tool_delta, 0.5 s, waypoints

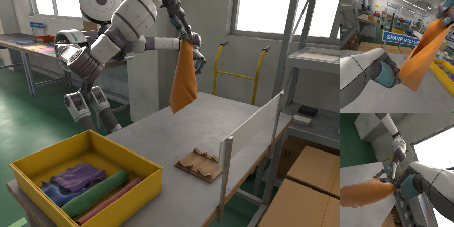R 79 162 1219, 47 88 -11, 23 0 97, 0, tips 20 49 153, 32 61 154, 6 60 154. L 109 367 1318, -47 68 -57, -77 -1 64, 0, tips 20 -46 153, 31 -61 154, 6 -59 154. Base. Camera 1465, 0 42 91, 100 -1 0

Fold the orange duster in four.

R513496493514509528500t504528488i497482491m501493495 L498508475499485502500t505469487i497519491m501508495 B500500500
